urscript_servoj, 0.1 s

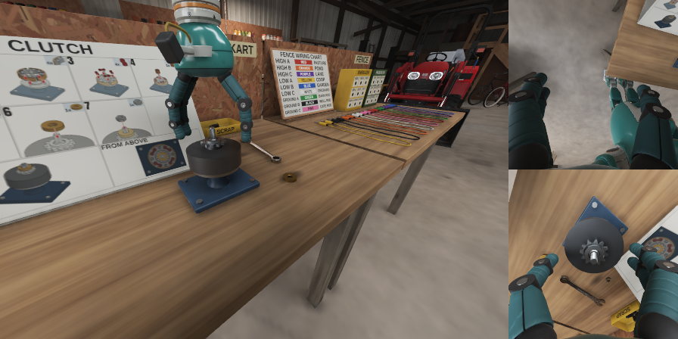R joints 86 71 -70 112 94 -87 29, 433 -228 120, 0 -1 -100, 85 52 0, 105, tips 0 -62 146, 12 60 147, -12 60 147. L joints 131 80 -88 77 -64 115 -62, 445 355 426, 0 0 -100, 0 -100 0, 126, tips 0 75 145, 12 -74 147, -12 -74 147. Torso joints 474. Base. Head -46 30. Camera 171 -65 211, 60 -62 -50, -72 -70 0
servoj([1.4946, 1.2308, -1.2138, 1.9540, 1.6341, -1.5177, 0.5003]) # right
rq_move(44) # right
set_thumb([0.000, -0.062, 0.146]) # right
set_index([0.012, 0.060, 0.147]) # right
set_middle([-0.012, 0.060, 0.147]) # right
servoj([2.2846, 1.3878, -1.5330, 1.3360, -1.1208, 2.0025, -1.0752]) # left
rq_move(0) # left
set_thumb([0.000, 0.075, 0.145]) # left
set_index([0.012, -0.074, 0.147]) # left
set_middle([-0.012, -0.074, 0.147]) # left
set_torso([0.474])
set_base([0.000, 0.000, 0.0000])
set_head([-0.8007, 0.5187])

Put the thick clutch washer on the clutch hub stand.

servoj([1.5007, 1.2887, -1.1907, 1.9791, 1.6684, -1.5357, 0.4741]) # right
rq_move(85) # right
set_thumb([0.000, -0.051, 0.146]) # right
set_index([0.012, 0.049, 0.147]) # right
set_middle([-0.012, 0.050, 0.147]) # right
servoj([2.2852, 1.3880, -1.5329, 1.3370, -1.1205, 2.0027, -1.0740]) # left
